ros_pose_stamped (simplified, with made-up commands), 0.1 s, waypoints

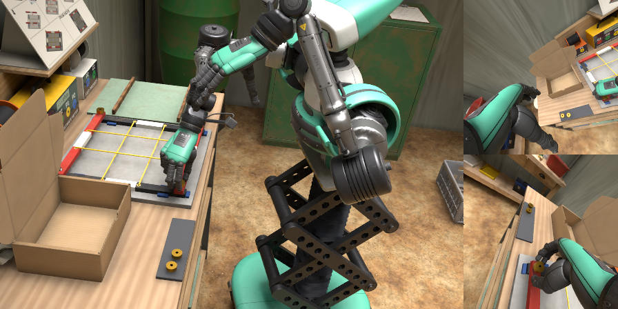R 467 116 919, 1 -2 -100, 59 81 -1, 30, tips 15 24 125, 24 69 126, 6 69 125, -10 40 64, -22 40 57. L 413 323 1268, 0 0 -100, -100 0 0, 96, tips 15 12 123, 21 -106 124, 4 -106 125, -13 -107 122, -28 -104 102. Base. Camera 589 1151 1701, -20 -81 -55, -98 18 9
right_pose: {position: {x: 0.4675, y: 0.1158, z: 0.9193}, orientation: {x: 0.312, y: 0.950, z: -0.007, w: 0.010}}
right_gripper: {position: 0.0297}
right_thumb: {thumb_x: 0.0147, thumb_y: 0.0243, thumb_z: 0.1248}
right_index: {index_x: 0.0238, index_y: 0.0692, index_z: 0.1256}
right_middle: {middle_x: 0.0063, middle_y: 0.0689, middle_z: 0.1252}
right_ring: {ring_x: -0.0098, ring_y: 0.0402, ring_z: 0.0643}
right_little: {little_x: -0.0221, little_y: 0.0402, little_z: 0.0572}
left_pose: {position: {x: 0.4127, y: 0.3227, z: 1.2677}, orientation: {x: 0.707, y: -0.707, z: 0.001, w: 0.001}}
left_gripper: {position: 0.0960}
left_thumb: {thumb_x: 0.0150, thumb_y: 0.0120, thumb_z: 0.1231}
left_index: {index_x: 0.0211, index_y: -0.1057, index_z: 0.1242}
left_middle: {middle_x: 0.0040, middle_y: -0.1062, middle_z: 0.1253}
left_ring: {ring_x: -0.0125, ring_y: -0.1069, ring_z: 0.1215}
left_little: {little_x: -0.0281, little_y: -0.1044, little_z: 0.1022}
base: {forward: 0.0000, left: 0.0000, turn_left: 0.000}

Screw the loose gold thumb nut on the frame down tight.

right_pose: {position: {x: 0.4691, y: 0.1166, z: 0.9192}, orientation: {x: 0.132, y: 0.991, z: -0.005, w: 0.006}}
right_gripper: {position: 0.0295}
right_thumb: {thumb_x: 0.0149, thumb_y: 0.0250, thumb_z: 0.1243}
right_index: {index_x: 0.0243, index_y: 0.0690, index_z: 0.1256}
right_middle: {middle_x: 0.0063, middle_y: 0.0690, middle_z: 0.1253}
right_ring: {ring_x: -0.0098, ring_y: 0.0403, ring_z: 0.0656}
right_little: {little_x: -0.0215, little_y: 0.0402, little_z: 0.0581}
left_pose: {position: {x: 0.4125, y: 0.3234, z: 1.2683}, orientation: {x: 0.707, y: -0.707, z: -0.001, w: 0.000}}
base: {forward: 0.0002, left: 0.0000, turn_left: 0.000}
